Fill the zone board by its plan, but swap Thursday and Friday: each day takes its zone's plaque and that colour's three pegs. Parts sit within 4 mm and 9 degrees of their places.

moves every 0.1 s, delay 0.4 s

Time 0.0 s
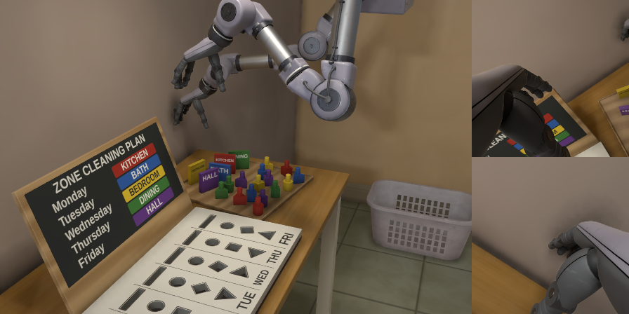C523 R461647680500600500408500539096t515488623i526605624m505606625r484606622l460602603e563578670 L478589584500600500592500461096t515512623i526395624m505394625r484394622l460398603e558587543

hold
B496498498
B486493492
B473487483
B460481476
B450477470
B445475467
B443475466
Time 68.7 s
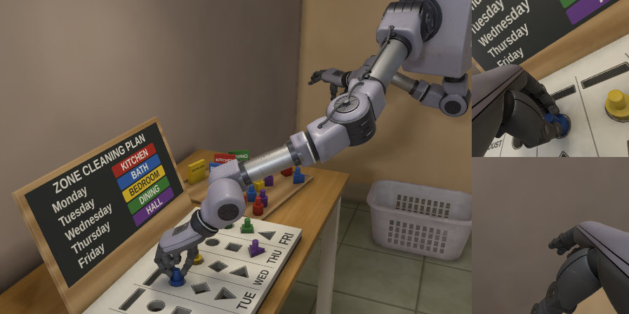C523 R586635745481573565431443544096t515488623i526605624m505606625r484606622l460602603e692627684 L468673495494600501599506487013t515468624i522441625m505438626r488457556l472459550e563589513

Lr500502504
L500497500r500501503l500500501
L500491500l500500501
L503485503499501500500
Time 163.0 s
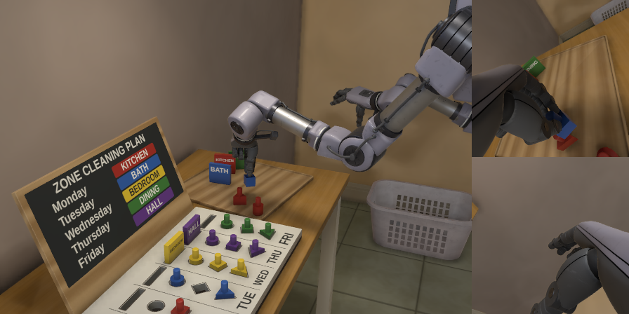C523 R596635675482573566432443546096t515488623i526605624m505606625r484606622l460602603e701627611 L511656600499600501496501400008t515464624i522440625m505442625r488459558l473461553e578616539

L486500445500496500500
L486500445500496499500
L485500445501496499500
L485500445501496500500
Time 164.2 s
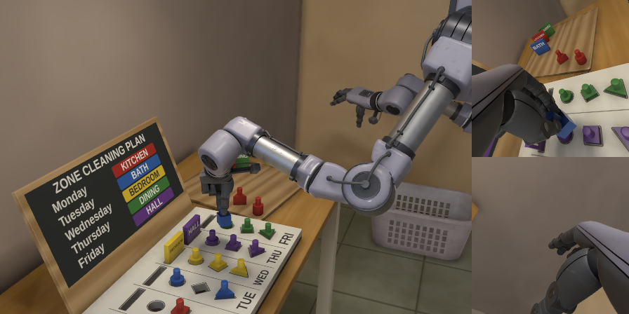C523 R596635674482573565432443546096t515488623i526605624m505606625r484606622l460602603e701627612 L493653531501600503511502401007t515464624i522440625m505442625r488458556l472460551e566612475

L487511446500497500500
L488516452
L490523463500499500500
L493525476500499500500
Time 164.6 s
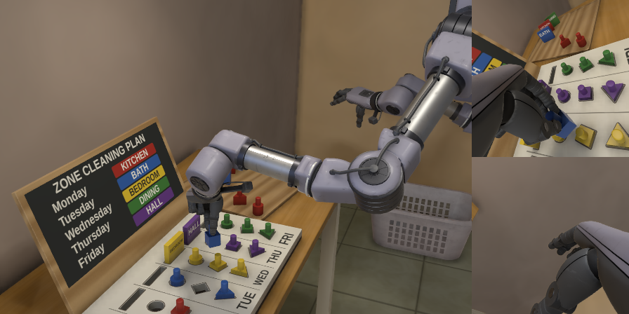C523 R596635674482573565432443546096t515488623i526605624m505606625r484606622l460602603e701627611 L487654508501600504516503401007t515464624i522440625m505442625r488458556l472460551e564600458

L497522488
L499514496
L500507500
hold
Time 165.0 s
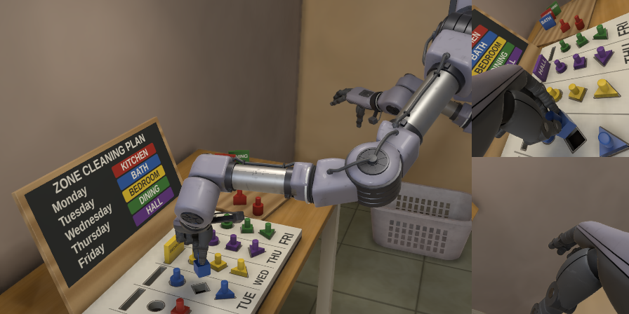C523 R596635674482573566432443546096t515488623i526605624m505606625r484606622l460602603e701627611 L482662490501600504518504402007t515464624i522440625m505442625r488458556l472460551e561595455

hold
hold
hold
hold
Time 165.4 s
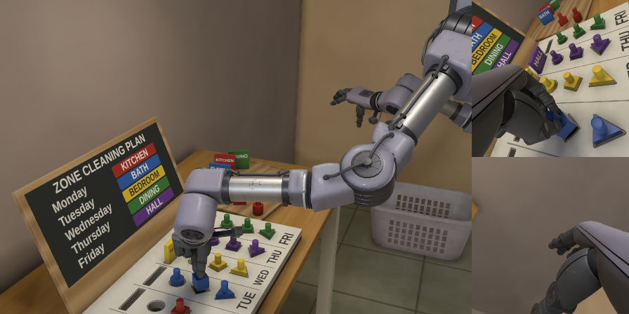C523 R596635674482573566432443546096t515488623i526605624m505606625r484606622l460602603e701627611 L482667488501600504518504402007t515464624i522440625m505442625r488458556l472460551e560597459

L501500501
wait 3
L499500500500501500500
L499502499500504502500
L499504500500506503500
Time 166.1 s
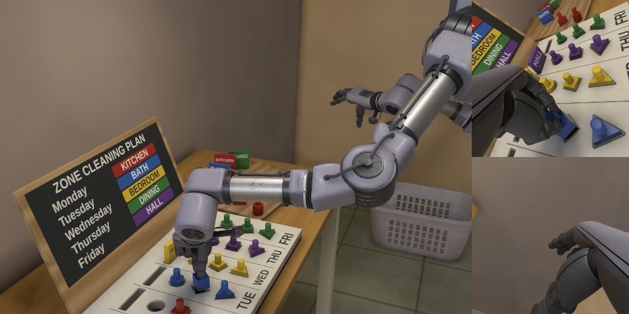C523 R596635674482573566432443546096t515488623i526605624m505606625r484606622l460602603e701627611 L482667488501600504518504402007t515464624i522440625m505442625r488458556l472460551e560597459

L500505500
L500505500500502500500
L500505500
L500505500
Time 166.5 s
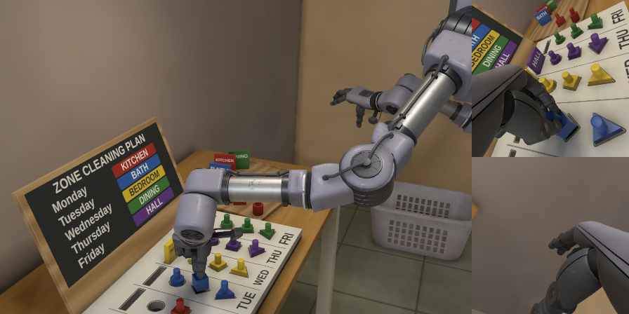C523 R596635674482573566432443546096t515488623i526605624m505606625r484606622l460602603e701627611 L482668488499600504515504401007t515464624i522440625m505442625r488458556l472460551e560598459

L500505500
L500505500
L500505500
L500505500t501489496i500506498m500506497
